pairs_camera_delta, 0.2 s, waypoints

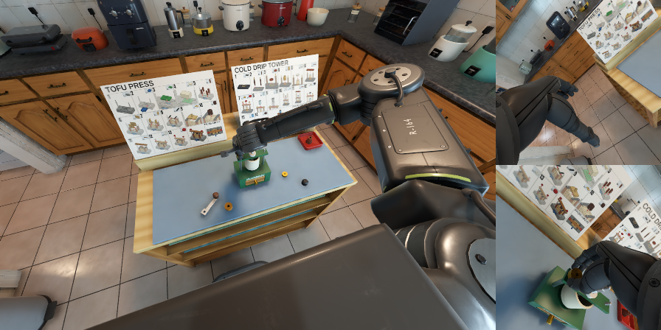R -32 -39 635, 0 59 81, -31 -77 56, 17, tips 14 24 104, 19 53 105, 5 55 106, -8 36 47, -18 35 42. L -547 124 251, 0 58 81, 29 78 -56, 81, tips 13 10 103, 18 -89 104, 3 -89 105, -11 -90 102, -24 -88 86. Base. Head -17 54. Camera 1463, 0 -58 -81

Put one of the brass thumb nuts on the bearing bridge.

R: position x=+1 y=+1 z=+0 rotation rx=-0.1 ry=+21.1 rz=+28.5 grip=-15 thumb thumb_x=+2 thumb_y=+15 thumb_z=-4 index index_x=-1 index_y=-9 index_z=-2 middle middle_x=+0 middle_y=-9 middle_z=-3 ring ring_x=+0 ring_y=+0 ring_z=+0 little little_x=+0 little_y=+0 little_z=+0 | L: position x=+0 y=+0 z=+0 | base forward=+0 left=+0 turn_left=+0.0
